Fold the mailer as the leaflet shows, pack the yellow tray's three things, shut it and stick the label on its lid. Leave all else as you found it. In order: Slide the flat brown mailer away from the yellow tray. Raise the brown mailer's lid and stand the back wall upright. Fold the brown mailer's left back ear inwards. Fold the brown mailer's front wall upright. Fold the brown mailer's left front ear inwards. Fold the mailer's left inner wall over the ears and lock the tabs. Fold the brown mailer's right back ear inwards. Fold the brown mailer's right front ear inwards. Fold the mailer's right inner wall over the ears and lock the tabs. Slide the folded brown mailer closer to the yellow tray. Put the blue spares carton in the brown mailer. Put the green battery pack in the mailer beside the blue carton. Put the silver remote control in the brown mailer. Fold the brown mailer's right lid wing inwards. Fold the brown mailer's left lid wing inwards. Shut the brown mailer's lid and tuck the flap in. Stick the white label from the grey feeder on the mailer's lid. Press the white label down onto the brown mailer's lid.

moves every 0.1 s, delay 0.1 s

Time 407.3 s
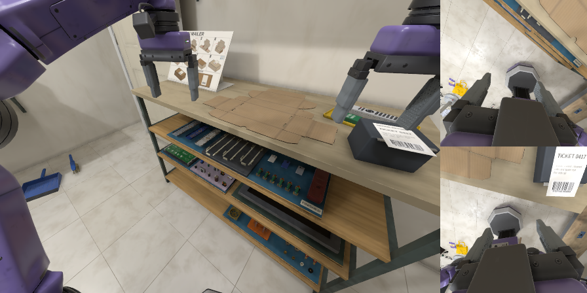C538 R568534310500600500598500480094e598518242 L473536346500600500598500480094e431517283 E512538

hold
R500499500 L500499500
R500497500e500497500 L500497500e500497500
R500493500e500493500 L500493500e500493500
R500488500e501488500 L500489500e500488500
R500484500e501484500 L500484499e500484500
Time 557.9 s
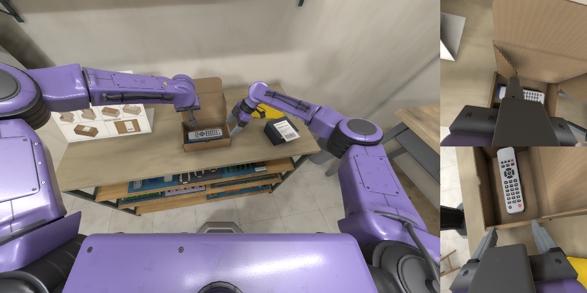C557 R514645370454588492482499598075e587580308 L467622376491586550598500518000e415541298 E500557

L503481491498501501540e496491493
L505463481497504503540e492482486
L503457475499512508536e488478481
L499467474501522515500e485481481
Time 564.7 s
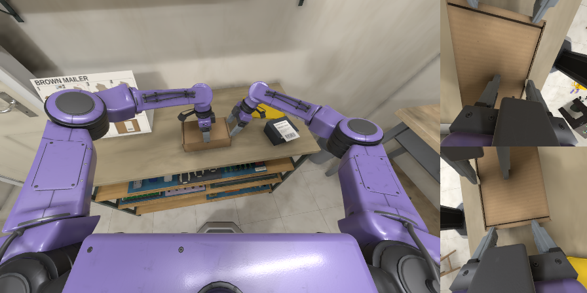C557 R514645370454588492482499598075e587580308 L485644357502600491518491402056e426561309 E500557

hold
R500497500500500498462 L500497501
R502483499e505492499 L500491501
R511466496502500498500e518483494 L500485501e496495498
R525454492506500498500e534477487 L500480500
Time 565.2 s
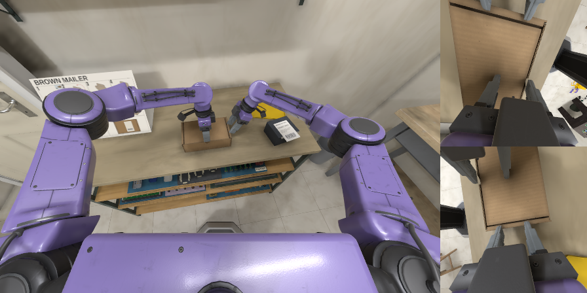C557 R514643369455589492482500598037e588579307 L485642356502600490518490402056e426560307 E500557

R545463485513500497500e555478473 L498476497
R561477480520500496500e568486460 L496473495
R571490477524500495500 L492473495
R574495476526500495500 L487475495500500499500
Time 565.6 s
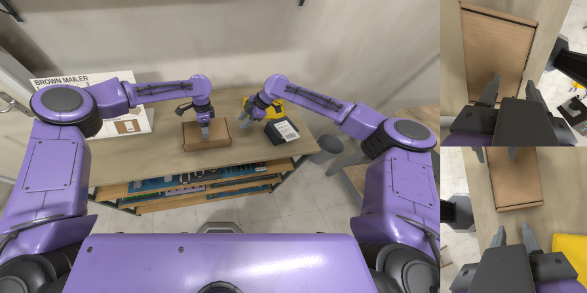C557 R529632365458591506482485597037e603573301 L484634356502600490518490402056e425558307 E500557

R573496476527500495500 L478482498501500498500
R573497475528500495500 L471489500502500497500
R572496475528500494500 L465496503504500496500
R573497475528500494500 L464498504504500496500e466504487
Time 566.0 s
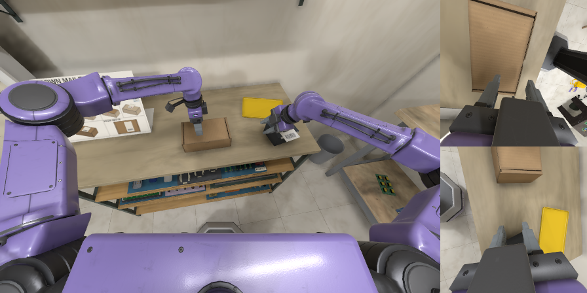C557 R553630358463586535481456588037e625572279 L477629355504600492518491402056e417554304 E500557

R574496476527500494500 L464499504504500496500
R573498476527500494500 L465499504504500496500
R565503479524500495500 L465499504504500496500
R554511482520500495500 L464498505504500497500
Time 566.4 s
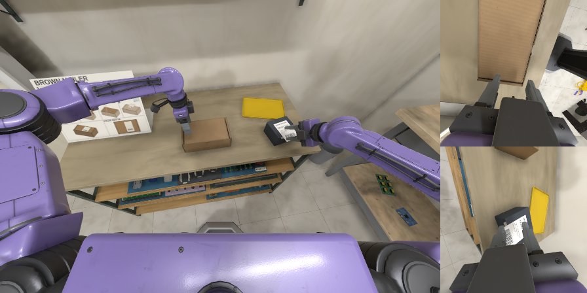C557 R578629350468573560477432570037e636574249 L465628356509600497518495402056e406554299 E500557

R535525489513500497500 L464499505504500496500
R518535494 L465499505504500497500
R507530499 L475500503
R502518500 L487500502502499499500
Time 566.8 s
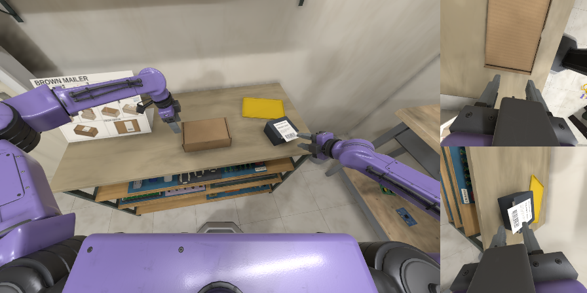C557 R589637347470564570475423559037e637575235 L454628358513599502518499402056e397556293 E500557

hold
hold
R500500499 L500500500500500500500
hold
